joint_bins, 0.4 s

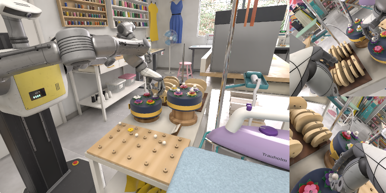R joints 108 2 -83 62 -109 71 -103, 574 292 136, -1 0 -100, 98 19 -1, 22, tips 15 31 134, 26 69 135, 7 69 135, -11 43 69. L joints -10 78 50 114 -94 96 -167, 403 502 270, 0 0 -100, -100 0 0, 104, tips 9 10 133, 25 -112 135, 6 -113 135, -11 -113 131. Torso joints 581. Base. Camera 831 -468 452, -36 85 -38, 93 37 -5

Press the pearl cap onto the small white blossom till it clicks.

133 137 130 147 130 134 137 50 128 129 128 128 128 128 128 128 128 128 128 128 128 128 128 128 128 128 128 255 128 128 128 128 128 128 128 128 128 128 128 128 128 128 128 128
